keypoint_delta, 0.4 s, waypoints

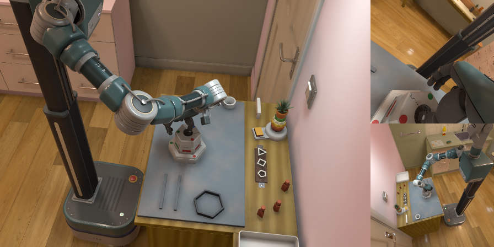R 4 1054 896, -2 100 1, -100 -3 9, 48, tips 14 15 125, 24 78 126, 6 78 126, -10 41 62, -22 40 56. Base. Camera 1178, 2 75 66, 100 -2 0

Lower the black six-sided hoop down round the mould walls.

R517471451548501487460499537t501474498i500525499m500527499r500500504l500500502 B500500500
